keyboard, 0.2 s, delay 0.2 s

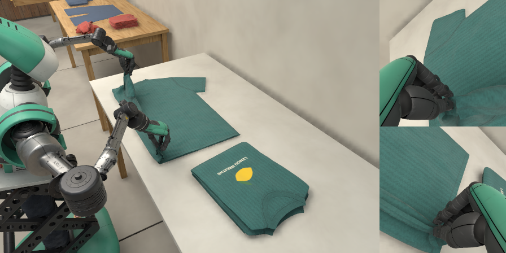R -144 729 859, 0 100 0, 88 0 47, 0, tips 14 40 125, 21 53 126, 3 51 125, -12 47 122, -28 49 109. L -325 644 1315, -1 100 0, -88 -1 -47, 0, tips 15 -40 126, 22 -53 126, 3 -50 125, -12 -47 122, -27 -49 110. Base. Camera 793, -2 60 80, 100 4 0

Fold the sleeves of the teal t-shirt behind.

R> a4 s2 L> a4 s2 B 5 0 0.0
